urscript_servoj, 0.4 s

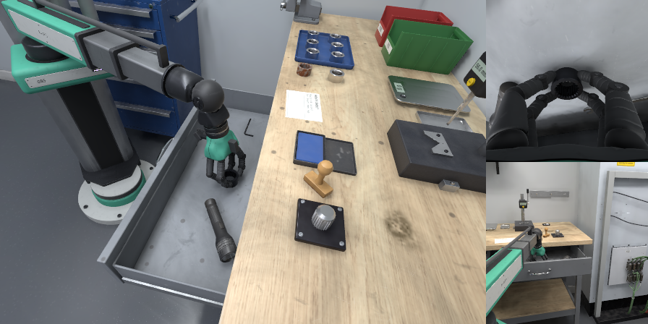R joints -24 103 143 0 -75 -90, 773 315 22, 23 10 -97, -40 92 0, 31, tips 19 -23 146, 18 23 145, -18 24 145, -18 -24 145. Torso joints 677. Camera 1158 79 571, -55 40 -73, 54 84 6
servoj([-0.4106, 0.103, 0.143, 0.0025, -1.3111, -1.5722])
rq_move(192)
set_thumb([0.019, -0.023, 0.146])
set_index([0.018, 0.023, 0.145])
set_middle([-0.018, 0.024, 0.145])
set_ring([-0.018, -0.024, 0.145])
set_torso([0.677])

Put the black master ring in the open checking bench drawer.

rq_move(223)
set_thumb([0.018, -0.002, 0.137])
set_index([0.020, -0.007, 0.132])
set_middle([-0.016, -0.007, 0.132])
set_ring([-0.016, 0.006, 0.132])
set_torso([0.679])
